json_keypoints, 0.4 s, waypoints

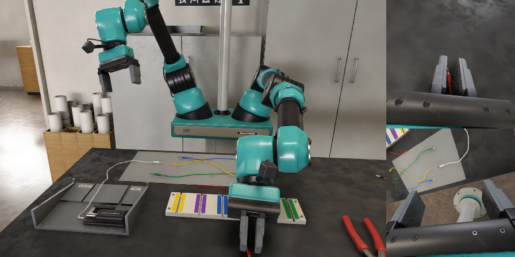R 606 -292 232, 36 22 -91, -16 -94 -29, 94. L 1003 80 32, 85 -7 -52, -8 -100 1, 15. Camera 1425 28 395, -93 -12 -34, -13 99 0
{"right": {"points": [563.6, -318.5, 341.3, 615.3, -237.8, 249.2, 597.4, -345.3, 215.7]}, "left": {"points": [900.7, 88.0, 94.3, 1001.6, 62.4, 32.1, 1004.2, 97.1, 31.9]}}

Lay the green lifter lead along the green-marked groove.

{"left": {"points": [767.4, 75.3, 138.0, 853.7, 42.2, 54.7, 853.8, 108.0, 54.7]}}
